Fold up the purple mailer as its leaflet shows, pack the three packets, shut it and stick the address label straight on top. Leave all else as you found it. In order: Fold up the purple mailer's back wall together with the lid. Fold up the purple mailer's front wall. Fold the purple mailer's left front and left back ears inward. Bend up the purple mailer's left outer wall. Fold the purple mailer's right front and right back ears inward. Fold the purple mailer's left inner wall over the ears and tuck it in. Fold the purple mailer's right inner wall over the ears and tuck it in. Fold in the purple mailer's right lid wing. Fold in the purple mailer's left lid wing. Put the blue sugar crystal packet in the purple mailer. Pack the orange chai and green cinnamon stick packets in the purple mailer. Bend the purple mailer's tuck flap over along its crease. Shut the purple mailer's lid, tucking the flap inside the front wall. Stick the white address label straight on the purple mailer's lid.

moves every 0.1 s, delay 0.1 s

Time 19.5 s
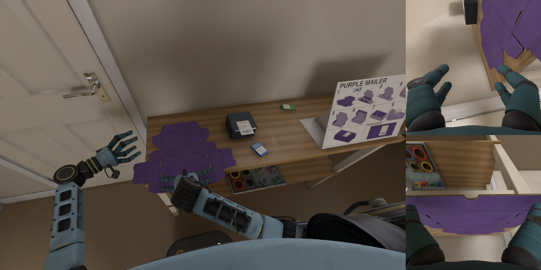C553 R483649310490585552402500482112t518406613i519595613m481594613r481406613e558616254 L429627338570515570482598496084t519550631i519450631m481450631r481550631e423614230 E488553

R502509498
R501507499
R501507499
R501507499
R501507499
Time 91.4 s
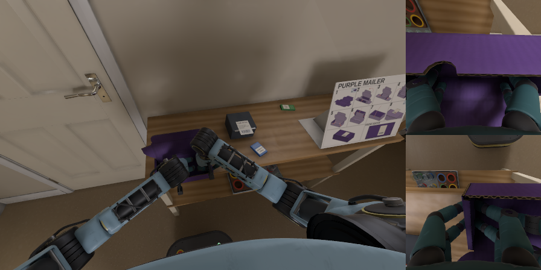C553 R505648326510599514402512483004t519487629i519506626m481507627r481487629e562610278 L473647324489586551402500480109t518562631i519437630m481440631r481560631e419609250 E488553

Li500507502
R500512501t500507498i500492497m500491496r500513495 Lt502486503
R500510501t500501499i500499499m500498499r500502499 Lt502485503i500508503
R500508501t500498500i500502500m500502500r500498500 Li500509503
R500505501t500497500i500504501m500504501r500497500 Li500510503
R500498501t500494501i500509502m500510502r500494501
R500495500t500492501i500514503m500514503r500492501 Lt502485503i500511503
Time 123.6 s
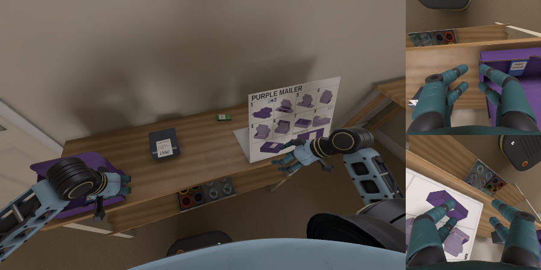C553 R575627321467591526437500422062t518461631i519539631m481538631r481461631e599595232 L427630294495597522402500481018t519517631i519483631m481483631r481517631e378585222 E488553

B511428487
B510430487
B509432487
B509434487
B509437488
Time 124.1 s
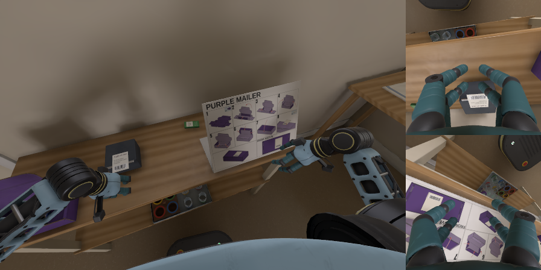C553 R575627321467591526437500422062t518461631i519539631m481538631r481461631e599595232 L427629294495597522402499481018t519517631i519483631m481483631r481517631e378585222 E488553

B509440489
B508444490
B508449491
B507454491
B506459492
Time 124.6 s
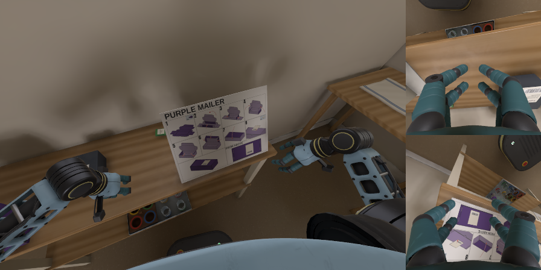C553 R575628321467590526437500422062t518461631i519539631m481538631r481461631e600595232 L427629294495597522402499481018t519517631i519483631m481483631r481517631e378585222 E488553

B505464493
B504470495
B504477496
B503483497
B502489498
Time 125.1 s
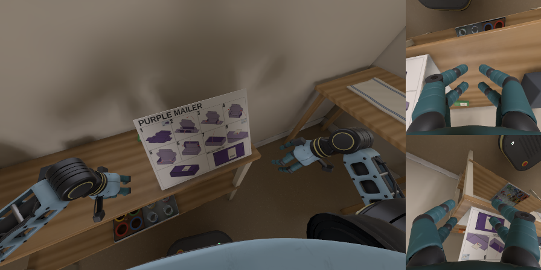C553 R574628321467590526437500422062t518461631i519539631m481538631r481461631e601595233 L427629294495597522402499481018t519517631i519483631m481483631r481517631e380584223 E488553

hold
hold
hold
hold
hold
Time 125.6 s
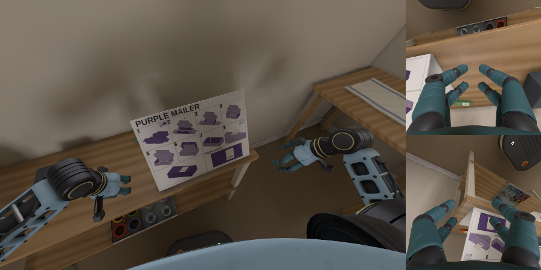C553 R575627322467591527437500422062t518461631i519539631m481538631r481461631e603595233 L428630294495597522402500481018t519517631i519483631m481483631r481517631e382585224 E488553

hold
L495501521503502499500t500512500i500488500m500488500r500512500
L490503543506505498500t500524500i500476500m500476500r500524500
L485505561509507496500t500534500i500466500m500466500r500534500
L484506567510507496500t500530500i500468500m500468500r500532500
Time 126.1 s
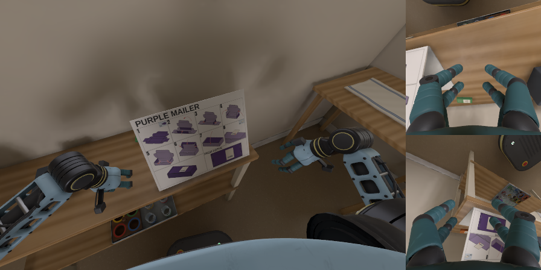C553 R575627322467591527437500422062t518461631i519539631m481538631r481461631e603595233 L426630302497597525401502484047t519533632i519469632m481469632r481531632e382586226 E488553

L484506568510507496500t500520499i500478499
L485505568510507497500m500488499r500512499
L489506568508505497500
L493508569507504498500
L498509569505502498500
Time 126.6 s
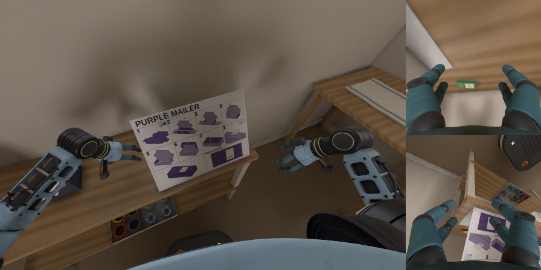C553 R575627321467591527437500422062t518461631i519539631m481538631r481461631e603595233 L420633330506593536401509493099t519558631i519443631m481442631r481558631e388591239 E488553

L501510567504501499500
L505510561
L507510554503500500500
L509511547503499500500
L509510541
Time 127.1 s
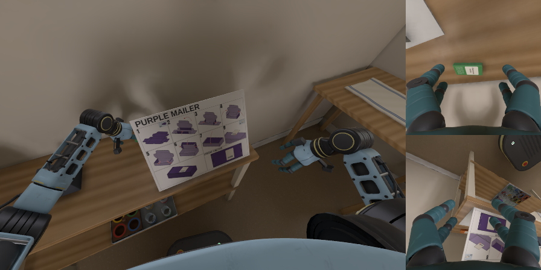C553 R575627321467591527437500422062t518461631i519539631m481538631r481461631e603595233 L422637356508592539401511495100t519558631i519442631m481442631r481558631e399593258 E488553

L507507528
L504503515502500501500
L501501505
hold
hold
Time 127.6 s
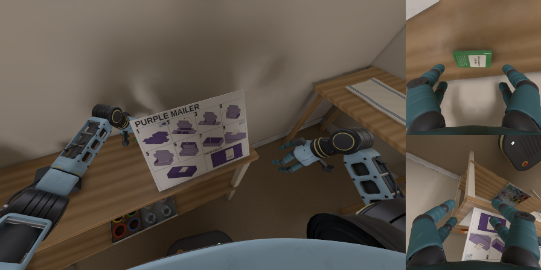C553 R575627321467591527437500422062t518461631i519539631m481538631r481461631e603595232 L424640365507591541401510495100t519558631i519442631m481442631r481558631e406591267 E488553

hold
hold
hold
L498499499
hold
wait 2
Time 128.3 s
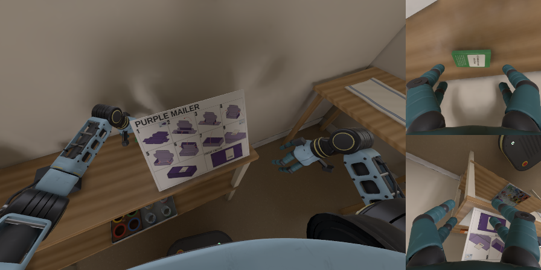C553 R575627321467591526437500422062t518461631i519539631m481538631r481461631e603595233 L423640365507591541401510495100t519558631i519442631m481442631r481558631e406591267 E488553

hold
L502504502500501502500
L504509504500503503500
L505513506500504505500
L505514505500504505500
L504514503500503506500
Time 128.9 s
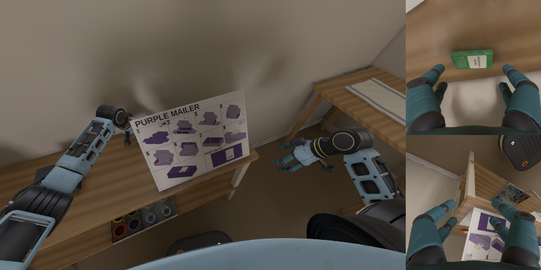C553 R575627321467591526437500422062t518461631i519539631m481538631r481461631e603595233 L424643367505591541400507498100t519558631i519442631m481442631r481558631e408591269 E488553

L502513501500501506500
L501509500500501505500
L500505499
hold
hold
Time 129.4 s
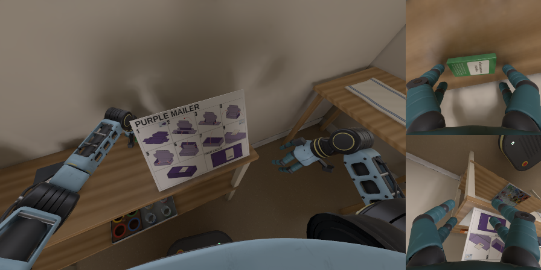C553 R575627321467591526437500422062t518461631i519539631m481538631r481461631e603595233 L425647368500591541400500500100t519558631i519442631m481442631r481558631e411591270 E488553

hold
Lt500488500i500512500m500512500r500488500
Lt500487500
Lt500488500i500512500m500511500r500488500
Lt500495500i500505500m500510500r500490500
Lt500499500i500501500m500504500r500496500
Lm500504500r500495500
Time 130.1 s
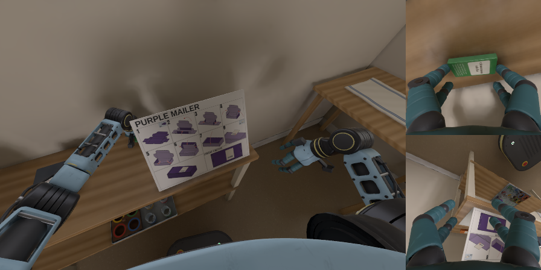C553 R575627321467591526437500422062t518461631i519539631m481538631r481461631e603595233 L425647368500591541400500500077t519546631i519453631m481454631r481545631e411591270 E488553

Lt500497500i500504500r500498500
Lt500493500i500510500m500508500r500492500
Li500511500
Lt500492500i500512500m500508499r500493499
Lt500492500i500512500r500495499
Lm500503500
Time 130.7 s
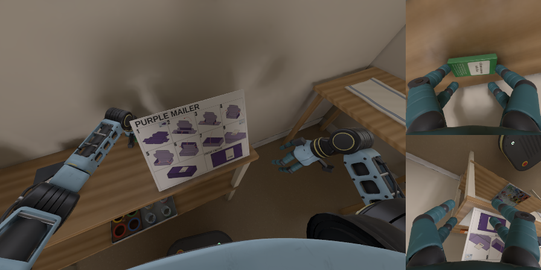C553 R575627321467591526437500422062t518461631i519539631m481538631r481461631e603595233 L425647368500591541400500500074t519544631i519454631m481464631r481535631e411591270 E488553

Lt500493500i500510500m500500501r500499500
Lt500495500i500508500m500498500r500502500
L499498499500500499500t500496500i500506500m500495500r500505500
L497492497500500497500t500497500i500505500m500495500
L494484494500499494500m500496500r500505500
L489477485500499492500t500495500i500509500m500501500r500500501
L486474474500500492500t500493500i500512500m500504500r500496500
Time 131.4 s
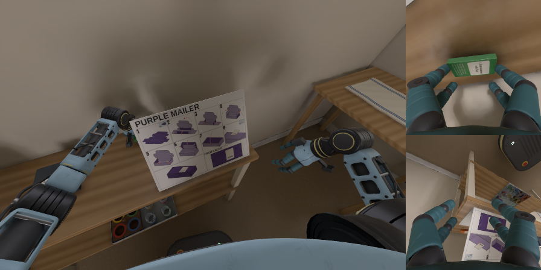C553 R575627321467591526437500422062t518461631i519539631m481538631r481461631e603595232 L425645367502591541400503500075t519544631i519453631m481461631r481538630e409591269 E488553

L483474459499500494500m500505500r500494500
L483476446498501496500m500504500
L486480436497501499500m500502500r500498500
L489484431496501500500t500495500i500509500m500499500r500502500
L495487428495500501500t500496500i500507500m500496500r500504500
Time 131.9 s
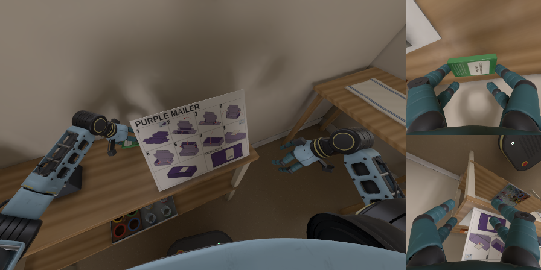C553 R575627321467591526437500422062t518461631i519539631m481538631r481461631e603595233 L419635351509591540401510500074t519544631i519454631m481466631r481533631e396592255 E488553

L500489428494498501500i500506500m500495500r500505500e473492449
L507492428493496501500t500497500i500505500m500495500r500505500
L514495429491493501500t500496501i500506501m500498500r500502501
L519496429490492501500t500494500i500511501m500503500r500497500
L521496430490491501500t500493500i500512501m500505500r500495500
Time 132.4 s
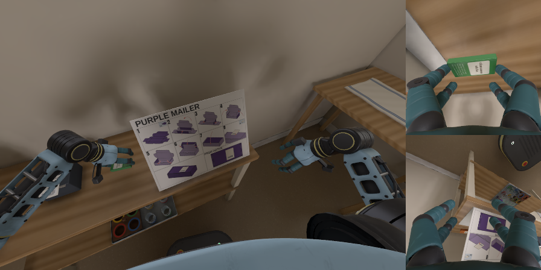C553 R575627321467591526437500422062t518461631i519539631m481538631r481461631e603595233 L420631320506594533401508494075t519544631i519453631m481461631r481539631e385589235 E488553

L522497430490490500500t500492500m500505500r500495500
L521497433490491500500
L515498451492493500500t500493500i500511500m500501500r500499500
L508499472t500495500i500509500m500499500r500501500
Lt500496500i500507500m500497500r500503500
